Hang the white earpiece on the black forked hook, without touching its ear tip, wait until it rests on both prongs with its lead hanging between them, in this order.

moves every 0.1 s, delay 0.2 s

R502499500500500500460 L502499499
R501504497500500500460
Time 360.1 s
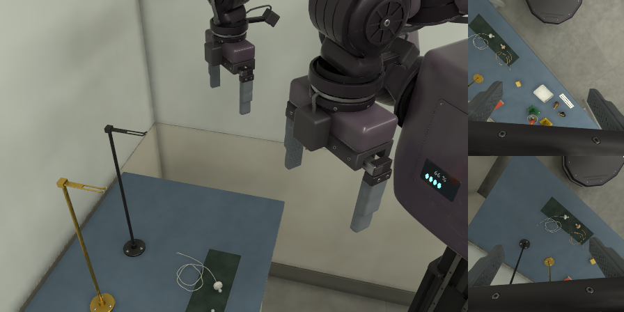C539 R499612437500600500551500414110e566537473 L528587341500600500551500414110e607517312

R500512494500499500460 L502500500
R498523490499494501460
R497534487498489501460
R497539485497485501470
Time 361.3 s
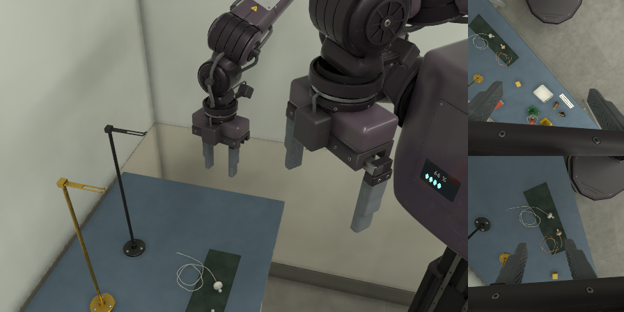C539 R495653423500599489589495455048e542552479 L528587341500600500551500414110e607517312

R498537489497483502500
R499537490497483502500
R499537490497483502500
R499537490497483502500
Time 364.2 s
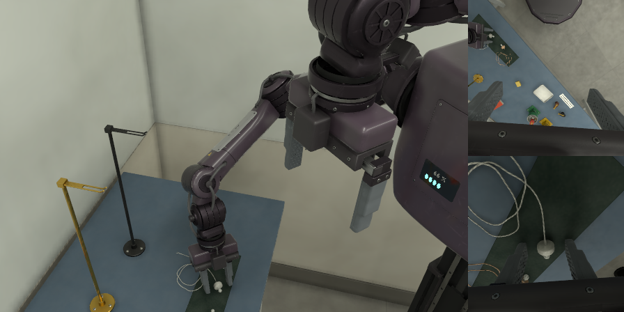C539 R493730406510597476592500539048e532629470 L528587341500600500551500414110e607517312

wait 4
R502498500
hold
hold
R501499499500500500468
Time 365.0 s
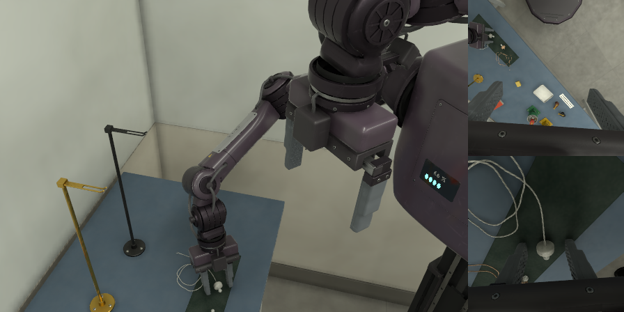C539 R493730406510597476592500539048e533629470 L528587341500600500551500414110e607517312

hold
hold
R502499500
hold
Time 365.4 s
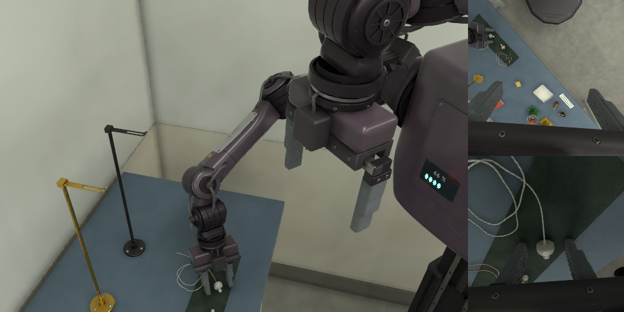C539 R493730406510597476592500539043e532629470 L528587341500600500551500414110e607517312

hold
R501499500500500500493
Re504507497
Re509513496
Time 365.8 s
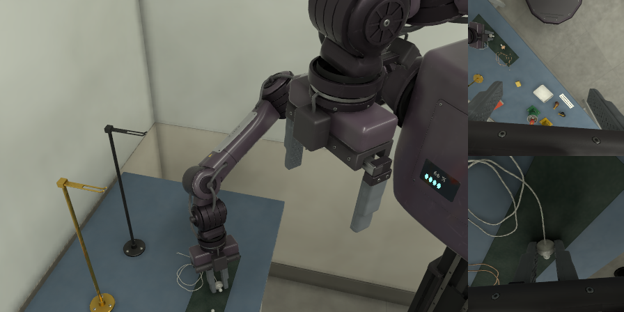C539 R493730406510597476592500539021e533629470 L528587341500600500551500414110e607517312

Re511514495
Re511515494
Re511515493
R502495499
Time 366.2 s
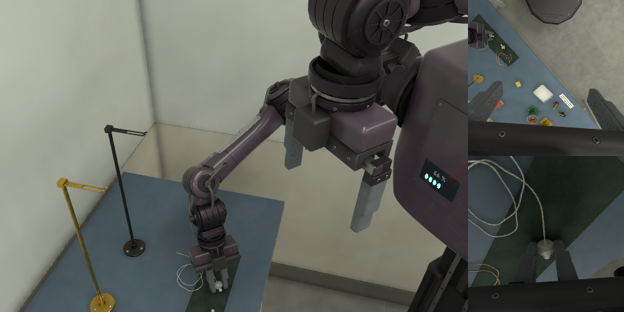C539 R493730406510596476592500539021e537634469 L528587341500600500551500414110e607517312

R502487499
R502476501499503502500e505491511
R503465501496506504500e512484521
R503464501493509506500e518479526
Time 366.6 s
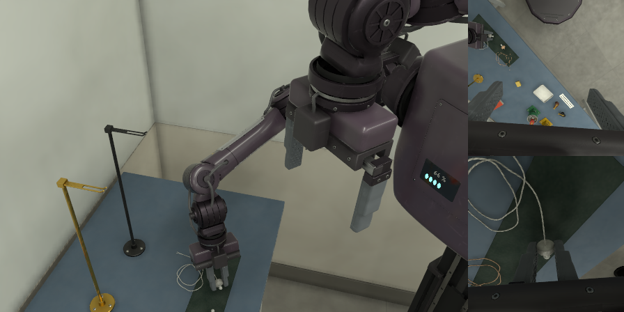C539 R493725406508596475593501537021e540634470 L528587341500600500551500414110e607517312

R502469501490511508500e525479525
R501473500489511509500e531483522
R500475500489511509500e536490517
R498475501490512509500e544501509
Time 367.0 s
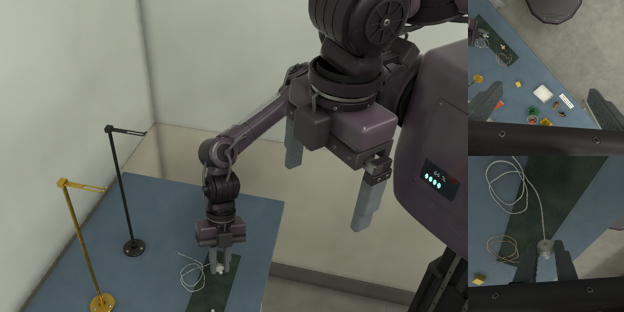C539 R494711407493592462596516521021e551625482 L528587341500600500551500414110e607517312

R498475502490513510500e548506502
R498476503490512510500e548505500
R498476504490512509500
R498475504489512509500
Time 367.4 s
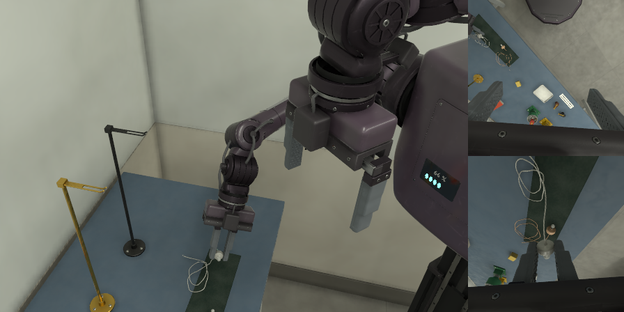C539 R493700408472583452595531500021e571626484 L528587341500600500551500414110e607517312

R497476503489512509500e545507487
R497477504490512509500e546514477
R497477504490512509500e545517471
R497477504490512509500e541517467
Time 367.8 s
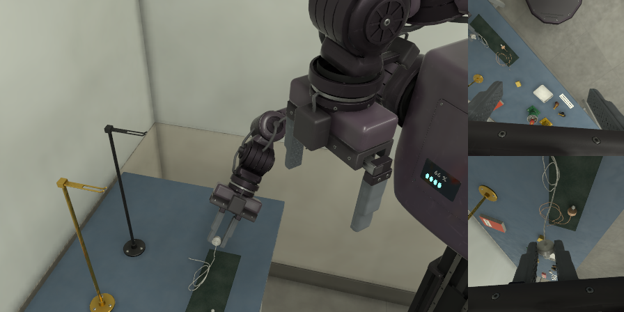C539 R491689410453570446588541476021e592629478 L528587341500600500551500414110e607516312

R496477504490512510500e536512468
R496477505490512510500e532512465
R496477506490512509500e529513461
R495477505490512509500
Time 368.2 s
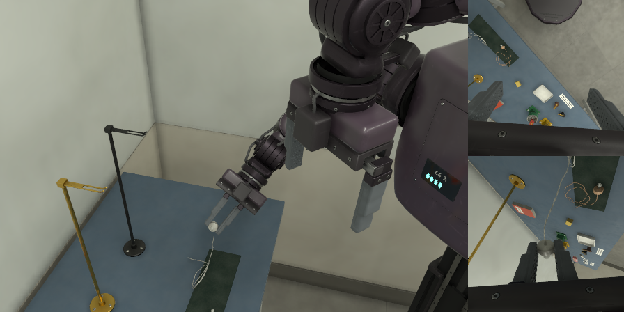C539 R489679412434553447575548454021e609635464 L528587341500600500551500414110e607517312

R495478505490512509500
R495479505490512509500
R495479506490512509500
R495479506490512509500
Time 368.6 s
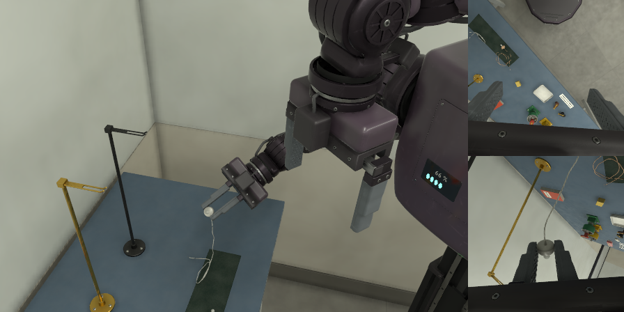C539 R486669415418535454558548434021e618638449 L528587341500600500551500414110e607517312

R495479506490512510500
R494480506490512510500e507502477
R494481506489512509500e505499489
R494481506489512509500e503498496
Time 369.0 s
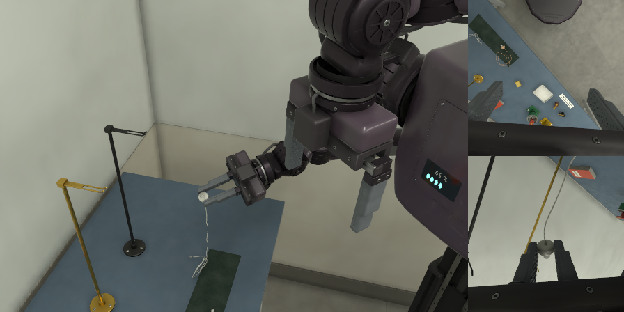C539 R483660417407517466538543418021e623639438 L528587341500600500551500414110e607517312

R494481506490512509500e501500498
R494482506490512509500e498503498
R494482506490512509500e495506498
R494483506490512509500e492509498
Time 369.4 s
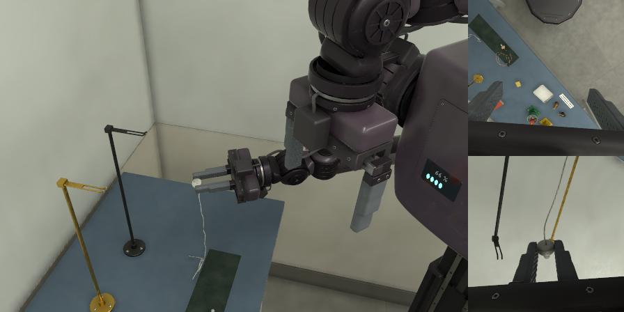C539 R480652420401500483516532407021e623639436 L528587341500600500551500414110e606517312

R493484506490513509500e489511498
R493483506490513509500e486513497
R493484506490512509500e483516496
R492484506490512509500e481519489
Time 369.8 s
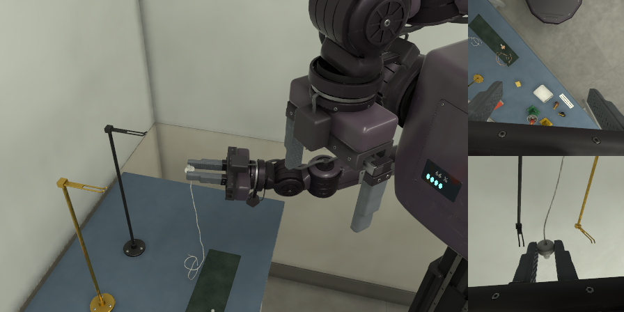C539 R476645423401485503494517402021e619643436 L528587341500600500551500414110e606517312

R490482507491512509500e477520487
R485477508493509507500e473519492
R480474509496504504500e472517497
R482478508e477513499
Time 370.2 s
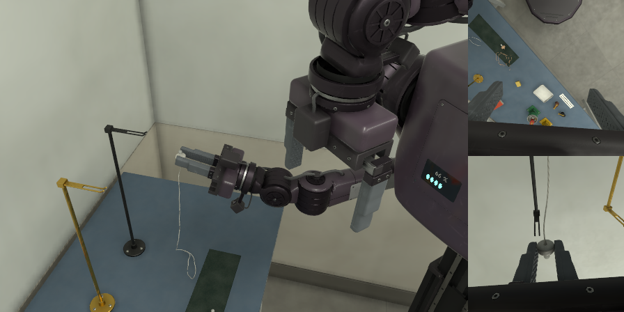C539 R470637426406474522477502403021e609651432 L528587341500600500551500414110e607517312

R488486505500501500500e484508501
R495492502e490504500
hold
hold
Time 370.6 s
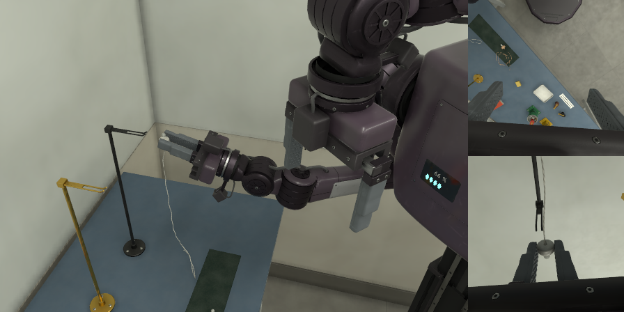C539 R464631429407474524475500403021e602655432 L528587341500600500551500414110e607517312

hold
R501499500
hold
hold
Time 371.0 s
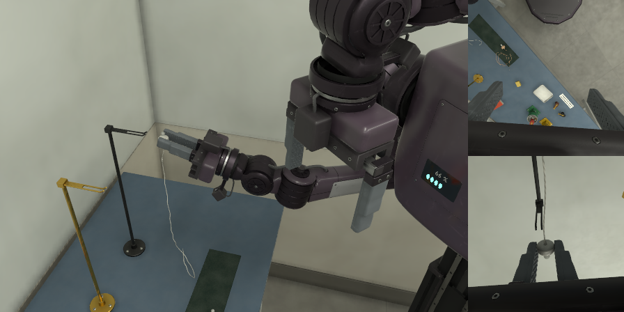C539 R464630429407474524475500403021e602655432 L528587341500600500551500414110e607517312

R501500500
hold
hold
hold
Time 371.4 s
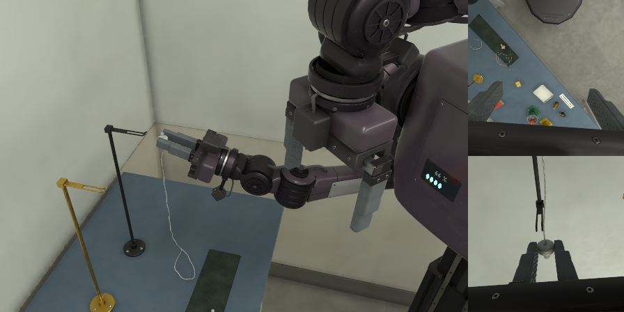C539 R463631429407474524475501403021e601655432 L528587341500600500551500414110e607517312

hold
hold
R499496501
R496493502
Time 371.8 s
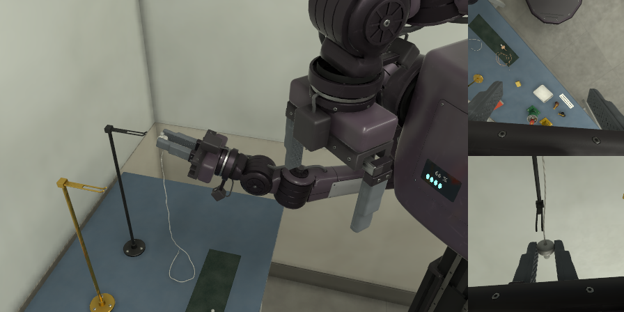C539 R463631429407474524475500403021e601655432 L528587341500600500551500414110e607517312

R494492505
R492491507
R490492507
R490494506
